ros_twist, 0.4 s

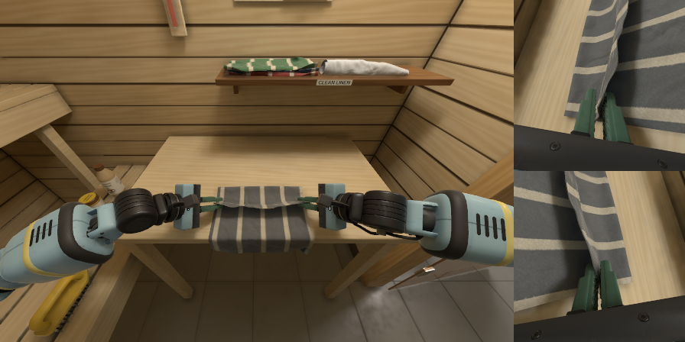R 536 -138 847, 58 55 -60, 72 -1 69, 6. L 535 117 844, 52 -64 -56, -73 1 -69, 10. Base. Head 0 42. Camera 216 0 1261, 74 0 -67, 0 -100 0

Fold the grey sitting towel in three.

right_twist: {linear: {x: -0.006, y: -0.005, z: 0.005}, angular: {x: 0.00, y: 0.00, z: 0.00}}
right_gripper: {position: 0.022}
left_twist: {linear: {x: -0.005, y: 0.005, z: 0.005}, angular: {x: 0.00, y: 0.00, z: 0.00}}
left_gripper: {position: 0.022}
cmd_vel: {linear: {x: 0.000, y: 0.000}, angular: {z: 0.000}}
head: {pan: 0.00, tilt: 0.00}
